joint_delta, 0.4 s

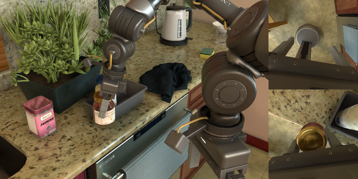R joints -39 125 24 113 -55 3 157, 494 -489 130, 25 -9 -97, -34 -94 0, 68. L joints 132 -4 -105 109 -58 34 -153, 386 -35 227, 0 0 -100, 0 -100 0, 110. Torso joints 770. Camera 616 276 627, -24 -84 -49, -96 28 0

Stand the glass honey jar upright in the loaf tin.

R547472478538478492498490 L501501501502500500501500
